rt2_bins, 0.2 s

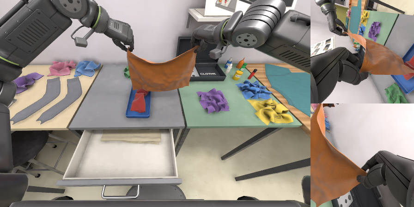R 573 -156 1081, 50 0 -87, 71 57 41, 0, tips 12 35 102, 15 45 104, 6 38 53, -9 36 47, -18 35 43. L 574 103 1081, 57 0 -82, 3 100 2, 0, tips 12 -34 103, 15 -44 103, 5 -38 53, -8 -36 47, -18 -35 43. Base. Head 0 49. Camera 137 -3 1267, 65 0 -76, 0 -100 0

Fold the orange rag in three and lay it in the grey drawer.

0 127 129 129 128 128 128 255 128 128 128 128 128 128 128 128 128 128 128 128 128 128 128 127 129 129 128 128 128 255 128 128 128 128 128 128 128 128 128 128 128 128 128 128 128 98 147 128 128 128
